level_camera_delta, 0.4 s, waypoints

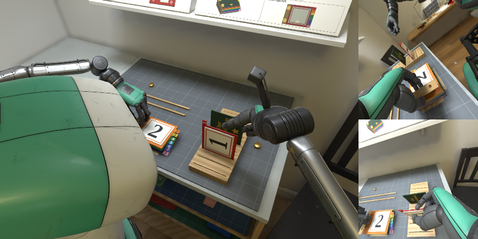R 106 454 427, -65 67 36, 67 28 69, 4, tips 15 33 124, 16 61 125, 7 44 74, -10 40 66, -21 39 60. L -179 592 592, 12 99 -8, -88 15 45, 21, tips 15 -28 125, 24 -64 126, 6 -65 126, -10 -41 60, -22 -40 54. Base. Camera 667, -4 71 70, 100 6 0

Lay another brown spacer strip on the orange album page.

R534511496508478473501t500500500i500499500m500500499r500500500l500500500 L500500500500500500485t501495499i500503499m500501500r500500500l500500500 B500500500
